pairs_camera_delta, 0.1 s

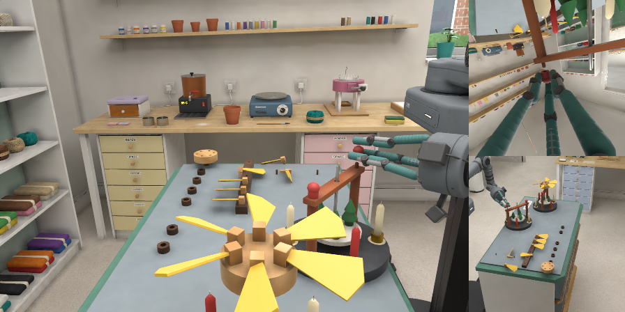R 252 -12 705, -61 -15 78, -64 68 -37, 21. Base. Camera 1256, -4 -94 -33

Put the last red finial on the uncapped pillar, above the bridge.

position x=+0 y=+2 z=+1 rotation rx=+0.2 ry=+0.0 rz=-0.1 grip=-21 | base forward=+0 left=+0 turn_left=+0.0
